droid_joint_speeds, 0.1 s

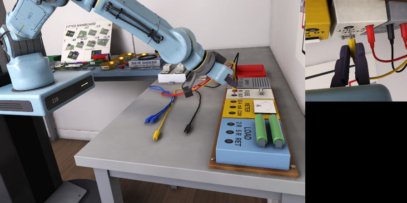R joints 30 66 42 84 -21 1 -33, 778 8 79, 66 38 -64, -50 86 0, 10. Torso joints 540. Base. Camera 814 -680 296, -35 87 -35, 94 33 -12

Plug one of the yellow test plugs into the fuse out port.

[0.00, 0.05, -0.01, -0.02, -0.01, -0.03, -0.01, 1.00, 0.000, 0.000, 0.000, 0.00]
